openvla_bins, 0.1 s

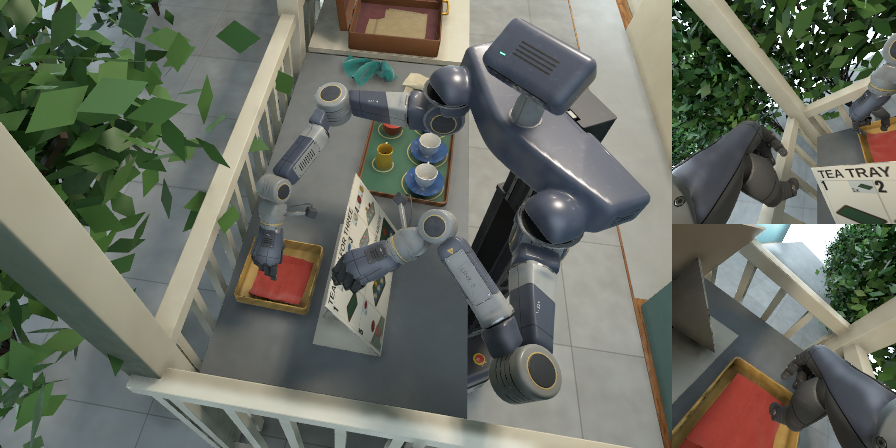R -163 123 1284, 0 57 82, -20 80 -56, 23, tips 15 21 124, 15 73 126, 7 44 74, -10 40 66, -21 39 59. L 27 122 1009, -29 60 74, 92 -3 39, 21, tips 15 -21 124, 15 -72 126, 7 -43 74, -10 -40 66, -21 -39 59. Base. Camera 1270, 0 -57 -82

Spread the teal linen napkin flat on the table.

129 117 122 128 130 131 61 128 128 128 128 128 128 128 128 128 128 128 128 128 128 128 128 128 128 128 128 128 56 128 128 128 128 128 128 128 128 128 128 128 128 128 128 128 128 128 128
